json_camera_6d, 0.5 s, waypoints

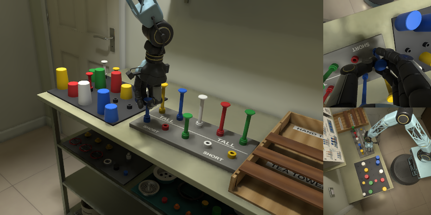R -48 -17 1018, -13 82 56, -52 -53 66, 7, tips 0 -10 173, 30 4 175, 0 20 178, -30 5 174. Camera 540, 6 -90 -44
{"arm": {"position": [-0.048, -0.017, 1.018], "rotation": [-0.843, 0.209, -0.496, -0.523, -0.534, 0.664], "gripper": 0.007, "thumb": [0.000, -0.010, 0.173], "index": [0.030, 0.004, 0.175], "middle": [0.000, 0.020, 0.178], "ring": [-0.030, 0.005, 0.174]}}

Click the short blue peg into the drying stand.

{"arm": {"position": [-0.049, -0.016, 1.018], "rotation": [-0.843, 0.206, -0.497, -0.523, -0.532, 0.666], "gripper": 0.009, "thumb": [0.000, -0.011, 0.173], "index": [0.030, 0.006, 0.175], "middle": [0.000, 0.021, 0.177], "ring": [-0.030, 0.007, 0.174]}}
